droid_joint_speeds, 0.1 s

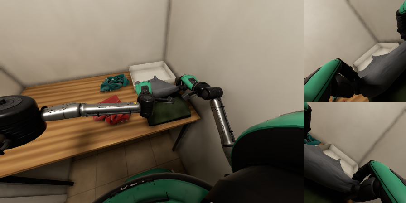R joints -6 16 17 123 29 -51 -10, 491 -341 155, 50 3 -86, 86 3 51, 1, tips 12 43 122, 21 59 126, 3 60 127, -13 51 121, -27 52 109. L joints 79 10 -103 99 4 -79 100, 497 -141 160, 50 -8 -86, -85 15 -51, 0, tips 20 -46 122, 21 -59 127, 4 -51 123, -13 -48 121, -27 -51 109. Torso joints 307. Base. Head -17 46. Camera 92 -47 562, 63 -19 -76, -30 -96 0

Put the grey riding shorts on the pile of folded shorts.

[-0.24, -0.05, 0.06, 0.08, 0.08, 0.14, -0.09, 1.00, 0.000, 0.000, 0.000, 0.000, 0.000, 0.000, 0.000, 0.000, 0.000, 0.000, 0.000, 0.000, 0.000, 0.000, 0.000, 0.04, -0.07, -0.20, 0.06, -0.02, -0.10, 0.21, 1.00, 0.000, 0.000, 0.000, 0.000, 0.000, 0.000, 0.000, 0.000, 0.000, 0.000, 0.000, 0.000, 0.000, 0.000, 0.000, -0.002, 0.000, 0.000, 0.00, 0.00, 0.00]
